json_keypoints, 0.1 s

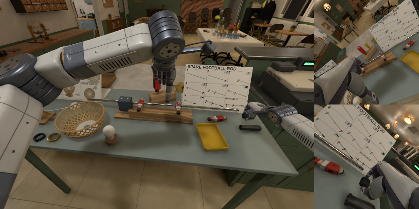R 710 -487 79, 30 -2 -95, 95 -7 30, 13, tips 15 27 124, 15 66 125, 7 45 63, -10 42 56, -22 41 51. L 548 -20 342, 0 0 -100, -100 0 0, 96, tips 15 12 123, 21 -106 124, 4 -106 125, -13 -107 122, -28 -104 102. Base. Head 2 38. Camera 136 2 597, 79 3 -62, 4 -100 0
{"right": {"points": [673.9, -484.1, 193.3, 694.4, -485.5, 73.9, 726.0, -488.0, 84.0], "thumb": [15.0, 27.1, 124.0], "index": [15.0, 66.0, 125.2], "middle": [6.6, 44.8, 62.8], "ring": [-10.0, 42.1, 56.1], "little": [-21.7, 41.5, 51.2]}, "left": {"points": [547.6, -19.7, 462.5, 489.5, -19.8, 342.5, 605.5, -19.8, 342.5], "thumb": [15.1, 12.0, 123.1], "index": [21.1, -105.7, 124.2], "middle": [4.0, -106.2, 125.3], "ring": [-12.5, -106.9, 121.6], "little": [-28.1, -104.4, 102.2]}, "base": [0.0, 0.0, 0.000], "head": [0.035, 0.665]}

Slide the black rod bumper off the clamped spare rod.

{"right": {"points": [638.8, -453.0, 189.6, 651.8, -453.3, 69.8, 671.6, -454.8, 73.7], "thumb": [16.2, 41.9, 120.1], "index": [17.1, 52.2, 121.2], "ring": [-10.1, 42.3, 55.8], "little": [-21.0, 40.6, 52.0]}, "left": {"points": [547.7, -19.1, 462.1, 489.7, -19.2, 342.1, 605.7, -19.1, 342.1]}, "base": [0.0, -0.1, 0.000]}
